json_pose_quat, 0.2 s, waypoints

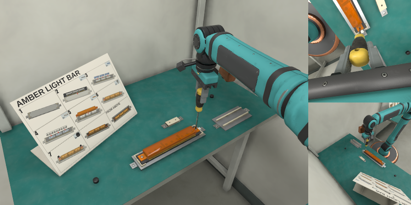R 477 -162 195, 0 0 -100, 93 -36 0, 31. Camera 26 399 732, 62 -47 -63, -61 -79 -1
{"arm": {"position": [0.477, -0.162, 0.195], "rotation": [0.000, -0.826, -0.564, -0.003], "gripper": 0.031}}

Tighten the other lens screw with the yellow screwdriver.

{"arm": {"position": [0.477, -0.161, 0.194], "rotation": [0.000, -0.955, -0.298, -0.002], "gripper": 0.022}}
